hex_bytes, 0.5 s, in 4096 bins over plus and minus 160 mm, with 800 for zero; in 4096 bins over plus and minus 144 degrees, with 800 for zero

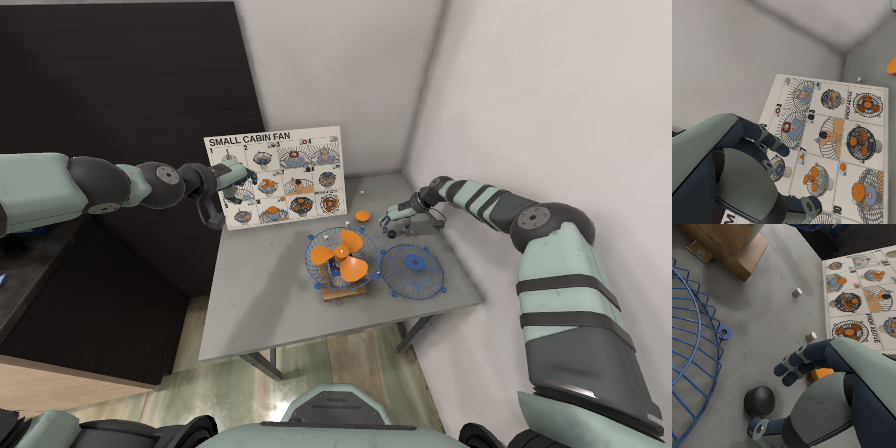R 191 568 475, 0 100 0, -99 0 16, 44, tips 12 11 104, 20 68 105, 5 68 105, -8 34 56. L -214 348 413, 0 91 41, -52 35 -78, 31, tips 13 -9 104, 13 -68 105, 5 -37 62, -8 -34 56. Base. Camera 600, 0 75 66, 100 0 0

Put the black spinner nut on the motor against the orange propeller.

80180389C80080080073F8008008008008008008008008008008008008008008008008008009DA800800800800800800800800800800800800800800800
